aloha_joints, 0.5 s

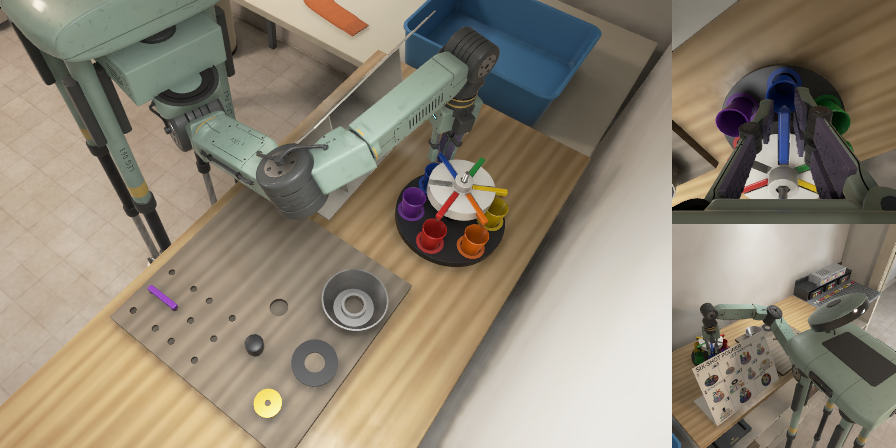R joints 7 110 -75 89 -70 104 -75, 611 338 1011, 1 0 -100, 30 95 0, 21. Torso joints 606. Base. Camera 958 -302 1826, -37 37 -85, 67 74 4
[0.121, 1.924, -1.312, 1.560, -1.215, 1.819, -1.304, 0.17, 0.606, 0.000, 0.000, 0.000]

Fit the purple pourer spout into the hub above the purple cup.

[0.115, 1.950, -1.294, 1.528, -1.194, 1.845, -1.297, 0.20, 0.606, 0.000, 0.000, 0.000]
